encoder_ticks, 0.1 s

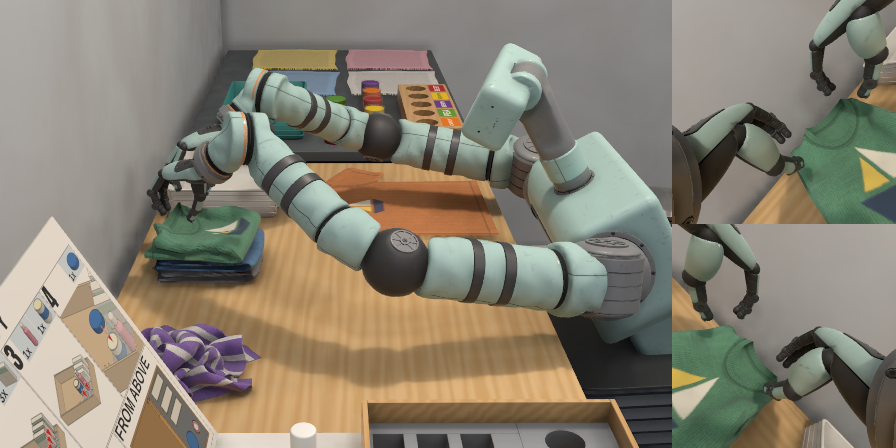R joints 120 43 -47 63 84 -82 58, 809 -62 117, 21 21 -96, 95 20 25, 33, tips 13 14 104, 18 59 105, 3 59 105. L joints 122 41 -51 58 88 -78 51, 813 47 118, 19 -22 -96, -93 27 -25, 31, tips 13 -16 104, 17 -59 105, 3 -60 105. Torso joints 14. Base. Camera 566 1360 662, 0 -92 -40, -100 0 0
3408,2536,1510,2765,3003,1112,2708,33,13,14,104,18,59,105,3,59,105,3439,2517,1472,2705,3052,1161,2625,31,13,-16,104,17,-59,105,3,-60,105,14,0,0,2048

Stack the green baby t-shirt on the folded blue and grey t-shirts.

3433,2535,1509,2759,3061,1040,2733,27,13,19,104,18,58,105,3,58,105,3460,2520,1468,2708,3101,1097,2654,25,13,-21,104,17,-57,105,3,-58,105,14,0,0,2048
